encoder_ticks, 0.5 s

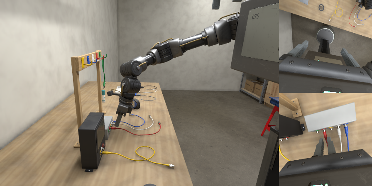R joints 68 23 -90 69 -60 -29 132, 642 -206 68, 32 -1 -95, -5 -100 0, 13. L joints 156 14 -101 120 -55 57 -152, 310 66 578, 0 0 -100, 0 -100 0, 110. Torso joints 851. Base. Camera 559 595 479, -3 -95 -30, -100 3 1
2827,2308,1025,2838,1362,1721,3550,13,3821,2213,901,3412,1424,2697,321,110,851,0,0,2048

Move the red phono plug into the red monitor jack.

2824,2305,1023,2828,1370,1723,3541,13,3821,2213,901,3412,1424,2697,321,110,851,0,0,2048
